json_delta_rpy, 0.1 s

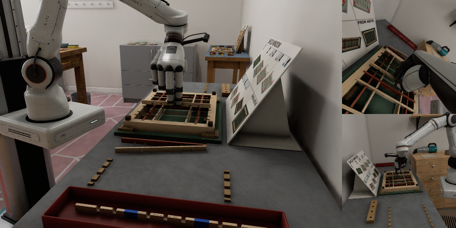R 554 121 57, 3 -6 -100, 30 -95 6, 1, tips 21 55 176, 33 77 178, 9 77 178, -15 61 80, -31 60 72. Camera 929 -645 314, -43 84 -34, 89 46 0

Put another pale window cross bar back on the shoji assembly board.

{"arm": {"position": {"x": 0.3, "y": -0.2, "z": -1.8}, "grip": 0.00}}
